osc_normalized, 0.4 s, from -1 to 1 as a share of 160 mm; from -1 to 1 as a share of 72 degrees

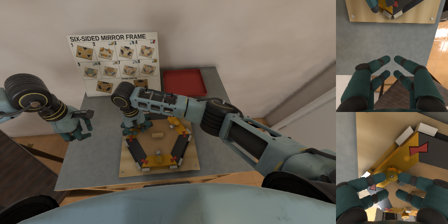R 375 106 36, -15 -4 -99, 28 -96 0, 19, tips 18 -18 108, 19 18 108, -19 15 107, -19 -14 107. L 340 290 140, 0 0 -100, -100 -1 0, 7, tips 19 12 131, 19 -11 131, -19 -12 131, -19 11 131. Base. Head -5 58. Camera 121 -3 588, 53 -5 -85, -9 -100 0

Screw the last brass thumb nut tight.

[0.005, -0.021, 0.028, -0.006, 0.011, 0.140, 0.56, 0.000, -0.019, 0.000, 0.000, 0.019, 0.000, 0.000, 0.015, 0.000, 0.000, -0.015, 0.000, 0.000, 0.000, 0.000, 0.000, 0.000, 0.000, 0.87, 0.000, 0.000, 0.000, 0.000, 0.000, 0.000, 0.000, 0.000, 0.000, 0.000, 0.000, 0.000, 0.000, 0.000, 0.000, 0.000, 0.000]
